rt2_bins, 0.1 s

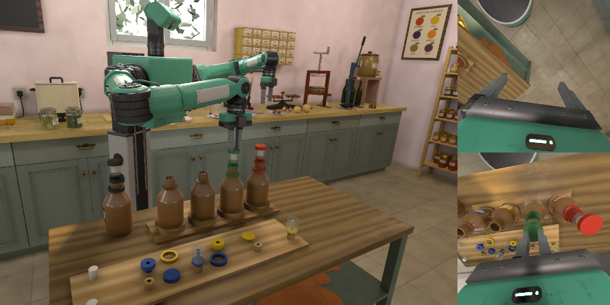R 531 -187 281, 1 -1 -100, 56 83 0, 18. L 463 385 381, 0 0 -100, 0 100 0, 110. Base. Camera 929 -1141 578, -38 87 -30, 91 41 4

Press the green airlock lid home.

0 128 126 135 128 128 128 214 128 128 128 128 128 128 0 128 128 128
